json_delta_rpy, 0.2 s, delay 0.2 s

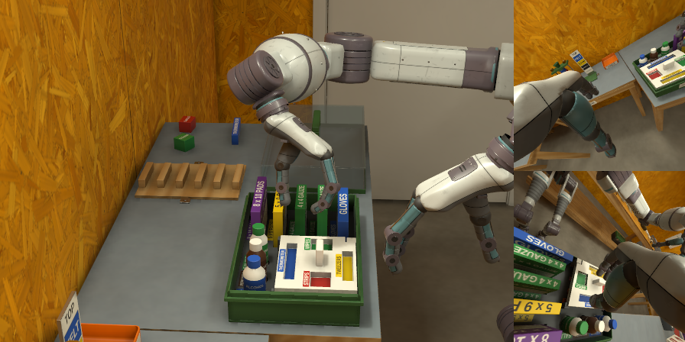R 712 117 169, 14 27 -95, -89 46 0, 49, tips 21 24 153, 29 93 155, 6 93 154. L 544 500 273, 0 0 -100, -100 0 0, 119, tips 21 14 152, 30 -130 154, 6 -130 154. Base. Camera 847 1506 913, -3 -90 -44, -100 5 -2

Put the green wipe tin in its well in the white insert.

{"right": {"position": {"x": 14.2, "y": -35.1, "z": 0.7}, "rotation": {"roll": -0.5, "pitch": 0.7, "yaw": -10.4}, "grip": 0.42}}
